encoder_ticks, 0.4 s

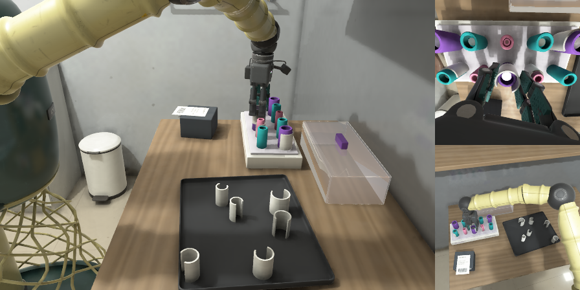R joints 118 11 55 86 123 67 -95, 790 81 125, -1 1 -100, -45 -90 0, 42. Torso joints 554. Base. Camera 488 -894 526, 15 87 -47, 99 -17 0
3392,2172,2678,3022,3448,2810,972,42,554,0,0,2048

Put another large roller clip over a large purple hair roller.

3377,2165,2661,3026,3438,2782,978,31,556,0,0,2048
